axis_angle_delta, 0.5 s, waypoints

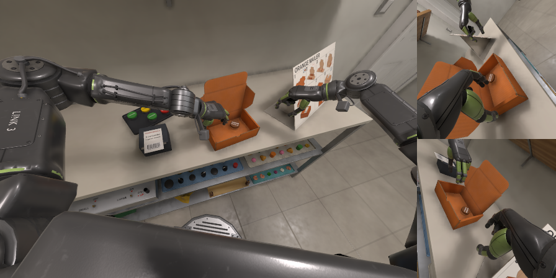R 587 -247 1006, 12 23 -97, 39 89 26, 29, tips 15 16 124, 15 77 125, 6 43 74, -10 41 66, -22 39 59. L 482 40 983, 26 7 -96, -55 83 -9, 70, tips 15 -4 124, 23 -89 126, 7 -89 126, -10 -40 66, -22 -39 59. Base. Head 8 54. Camera 97 9 1412, 59 8 -81, 14 -99 0

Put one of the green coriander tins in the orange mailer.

right position: 0.0 0.0 0.0; rotation: -0.95 0.09 -0.28 0.1; gripper: 2.9; thumb: 0.0 -0.1 0.0; middle: 0.0 0.0 0.0; ring: 0.0 0.0 0.0; little: 0.0 0.0 0.0
left position: -4.0 11.1 0.6; rotation: -0.39 0.37 0.84 14.5; gripper: 7.0; thumb: 0.0 0.0 0.0; index: 0.0 -0.1 0.0; middle: 0.0 0.0 0.0; ring: 0.0 0.0 0.0; little: 0.0 0.0 0.0
base: 0.0 0.0 0.0
